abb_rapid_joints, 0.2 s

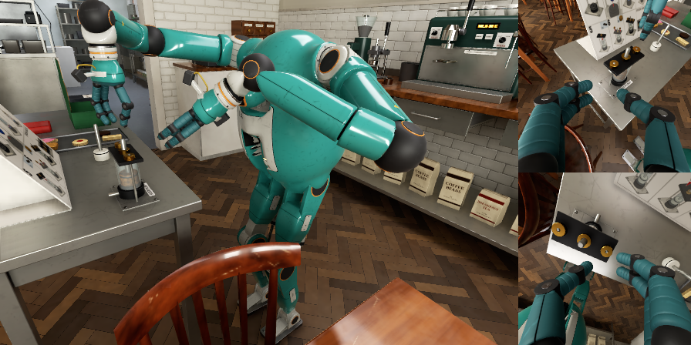R joints 99 34 -64 70 -88 101 -61, 528 -52 1054, -1 -1 -100, 47 -88 0, 33, tips 0 -26 146, 12 25 147, -12 25 147. L joints 40 66 -18 133 -113 62 -69, 456 150 1056, 58 -55 -60, -68 -73 1, 34, tips 0 26 146, 12 -25 147, -12 -25 147. Torso joints 483. Base. Camera 672 770 1268, -54 -72 -43, -81 59 3
T_ROB_R: MoveAbsJ [98.9,33.7,-64.4,70.0,-88.1,101.1,-60.8], vmax, fine, tool0;
T_ROB_R: g_MoveTo 33.4;
T_ROB_R: Set_thumb [0.0,-25.7,145.6];
T_ROB_R: Set_index [11.5,24.8,146.6];
T_ROB_R: Set_middle [-11.5,24.8,146.7];
T_ROB_L: MoveAbsJ [39.7,66.1,-18.0,132.6,-112.6,61.8,-68.5], vmax, fine, tool0;
T_ROB_L: g_MoveTo 34.3;
T_ROB_L: Set_thumb [0.0,26.3,145.8];
T_ROB_L: Set_index [11.5,-25.1,146.6];
T_ROB_L: Set_middle [-11.5,-25.1,146.6];
Set_torso [483.1];
Set_base [0.0,0.0,0.0];

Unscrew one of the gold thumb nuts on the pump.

T_ROB_R: MoveAbsJ [98.5,33.7,-64.5,70.2,-88.4,100.6,-60.8], vmax, fine, tool0;
T_ROB_R: g_MoveTo 33.6;
T_ROB_R: Set_thumb [0.0,-25.9,145.7];
T_ROB_R: Set_index [11.5,25.1,146.7];
T_ROB_R: Set_middle [-11.5,25.1,146.7];
T_ROB_L: g_MoveTo 34.2;
T_ROB_L: Set_index [11.5,-25.0,146.9];
T_ROB_L: Set_middle [-11.5,-25.0,146.9];
Set_base [0.0,-0.1,0.0];
